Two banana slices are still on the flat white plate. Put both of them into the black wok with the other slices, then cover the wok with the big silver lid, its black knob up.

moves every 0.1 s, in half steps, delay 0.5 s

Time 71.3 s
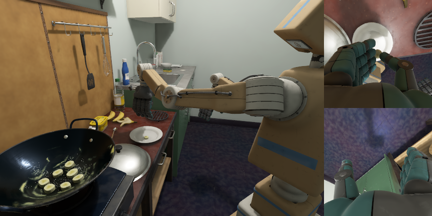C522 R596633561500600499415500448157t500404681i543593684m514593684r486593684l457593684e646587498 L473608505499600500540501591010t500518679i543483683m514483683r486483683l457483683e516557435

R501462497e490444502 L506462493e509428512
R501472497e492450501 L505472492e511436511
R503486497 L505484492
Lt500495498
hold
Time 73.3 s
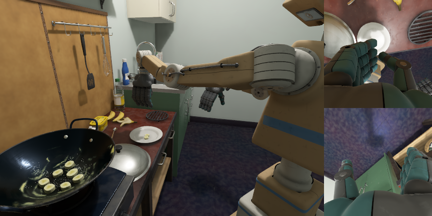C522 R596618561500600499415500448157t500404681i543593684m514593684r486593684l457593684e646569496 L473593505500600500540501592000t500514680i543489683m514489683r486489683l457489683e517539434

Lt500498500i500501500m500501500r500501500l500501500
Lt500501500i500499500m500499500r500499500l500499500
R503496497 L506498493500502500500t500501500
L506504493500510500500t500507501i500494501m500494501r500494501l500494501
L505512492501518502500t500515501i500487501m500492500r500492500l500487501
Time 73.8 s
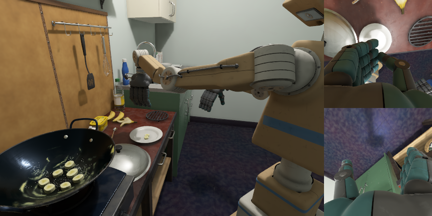C522 R596618561500600499415500448157t500404681i543593684m514593684r486593684l457593684e646569496 L470592502501600502534498594000t500509679i543492683m514492683r486492683l457492683e515540432

L507520491501526502500t500518501i500485500m500485500r500485500l500485500
L507524491500530500500i500488500m500488500r500488500l500488500
L507526491500534500500
L507526491501534502500
L507526491501534502500
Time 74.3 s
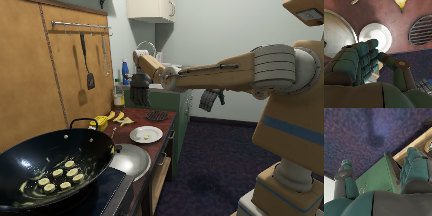C522 R596618561500600499415500448157t500404681i543593684m514593684r486593684l457593684e646569496 L470593502501600501539498592000t500513680i543488683m514488683r486488683l457488683e515541431

L507526491500534500500
L508526493500536500500
L507528491500536500500
L509526490501534502500
L507526491501534502500
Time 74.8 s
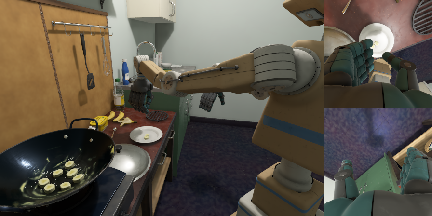C522 R596618561500600499415500448157t500404681i543593684m514593684r486593684l457593684e646569496 L471601501501600501566499575028t500528680i543474684m514474684r486474684l457474684e516547430

L508526493501534502500
L507526491500534500500
L507526491500534500500
L507526491501534502500
L509526490501536502500
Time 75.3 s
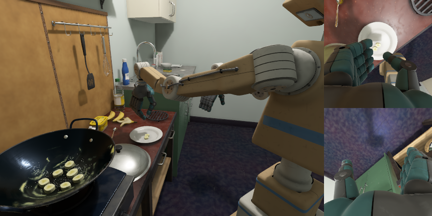C522 R596618561500600499415500448157t500404681i543593684m514593684r486593684l457593684e646569496 L472610500501600501587499548029t500529680i543474684m514474684r486474684l457474684e517551429

L507526491500536500500
L508524493500534500500
L508524493501534502500
L507526491501534502500
L507526489501534502500
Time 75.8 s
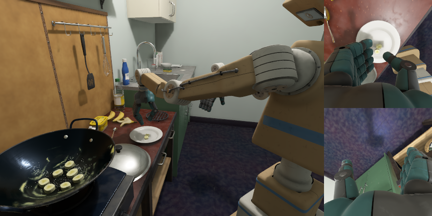C522 R596618561500600499415500448157t500404681i543593684m514593684r486593684l457593684e646569496 L473619499500600500599500516029t500529680i543474684m514474684r486474684l457474684e518555428

L507526491501534502500
L509524490500534500500
L508520493500530500500
L508516493501526502500
L508510493503518501500
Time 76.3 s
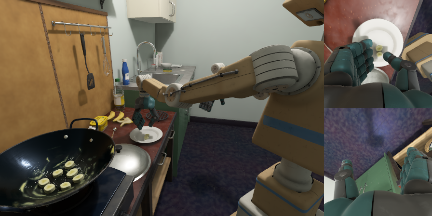C522 R596618561500600499415500448157t500404681i543593684m514593684r486593684l457593684e646569496 L473627498500600500598500482029t500529680i543474684m514474684r486474684l457474684e519558427

L507504491502510499500
L505498492500504500500
hold
hold
L506496493
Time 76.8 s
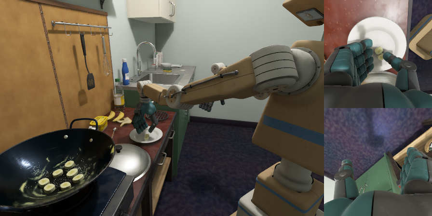C522 R596618561500600499415500448157t500404681i543593684m514593684r486593684l457593684e646569496 L474634497500600500589500454029t500529680i543474684m514474684r486474684l457474684e521560427

L506502493500502500500
L505504492
L505504492501502502500
L505504492501502502500
L506506493501504502500
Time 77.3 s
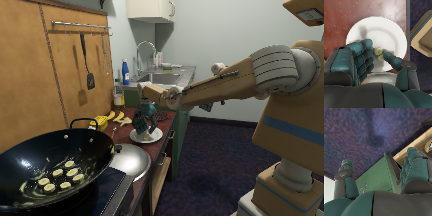C522 R596618561500600499415500448157t500404681i543593684m514593684r486593684l457593684e646569496 L474635497500600500588500452029t500529680i543474684m514474684r486474684l457474684e521559427

L506504493
L505504492
L505504492
L506504493
L508506493500500500500
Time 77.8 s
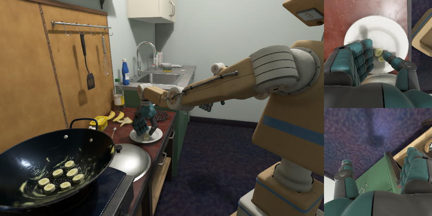C522 R596618561500600499415500448157t500404681i543593684m514593684r486593684l457593684e646569496 L474638497499600500586501449029t500529680i543474684m514474684r486474684l457474684e521560427

L507504491
L507494491
hold
hold
hold
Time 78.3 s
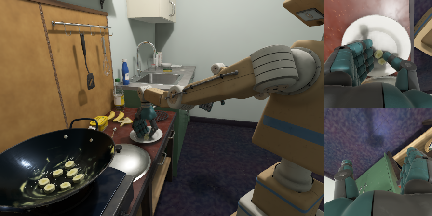C522 R596618561500600499415500448157t500404681i543593684m514593684r486593684l457593684e646569496 L474641497499600500586500449029t500529680i543474684m514474684r486474684l457474684e521558429

hold
hold
L507496491
L507500491t500498500i500503500m500503500r500503500l500503500
Lt500496500i500505500m500505500r500505500l500505500
Li500505500m500505500r500505500l500505500
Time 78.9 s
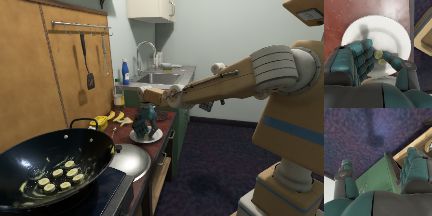C522 R596618561500600499415500448157t500404681i543593684m514593684r486593684l457593684e646569496 L474641497499600500586500449029t500529680i543474684m514474684r486474684l457474684e521558429

L505500492t500496500i500505500m500505500r500505500l500505500
Lt500496500i500505500m500505500r500505500l500505500
Lt500496500
Lt500496500i500502500m500502500r500502500l500502500
Lt500495500
hold
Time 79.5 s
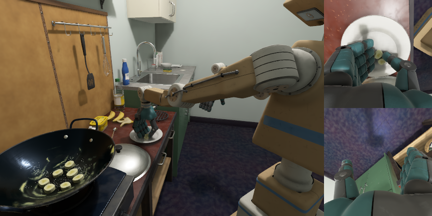C522 R596618561500600499415500448157t500404681i543593684m514593684r486593684l457593684e646569496 L474641496500600500586500449022t500527680i543479684m514479684r486479684l457479684e521557430

Lt500495500
Lt500495498i500503499m500503499r500503499l500503499
Lt500491496i500506498m500506498r500506498l500506498
Lt500487495i500507498m500507498r500507498l500507498
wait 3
Lt500491498
Lt500492498
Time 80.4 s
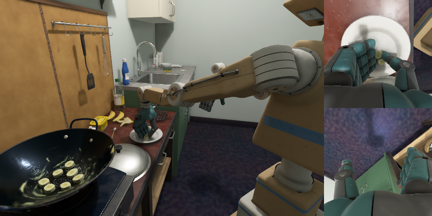C522 R596618561500600499415500448157t500404681i543593684m514593684r486593684l457593684e646569496 L474641497500600500586500449013t500523680i543484683m514484683r486484683l457484683e521557430

Li500503499m500503499r500503499l500503499
Lt500494498
L507494491
L507484491
L505468492
L505452492
L505454492
L507476491
